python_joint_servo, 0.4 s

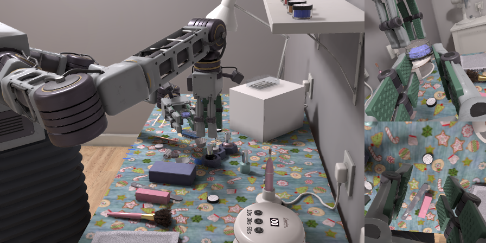R joints 50 96 -39 115 97 -98 -106, 430 -501 214, 1 -1 -100, -80 -60 0, 46. L joints 68 -2 -88 69 -14 40 81, 445 -370 182, -36 -93 1, -93 36 0, 31. Torso joints 234. Camera -181 -1296 637, 51 77 -38, 82 -57 -5
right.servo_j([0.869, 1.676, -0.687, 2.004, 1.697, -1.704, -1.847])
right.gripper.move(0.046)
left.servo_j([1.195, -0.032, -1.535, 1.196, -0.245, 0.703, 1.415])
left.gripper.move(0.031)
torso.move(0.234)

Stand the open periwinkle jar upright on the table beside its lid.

right.servo_j([0.986, 1.454, -0.631, 2.059, 1.673, -1.917, -1.624])
left.servo_j([1.189, -0.034, -1.536, 1.190, -0.246, 0.706, 1.409])
left.gripper.move(0.019)
torso.move(0.238)
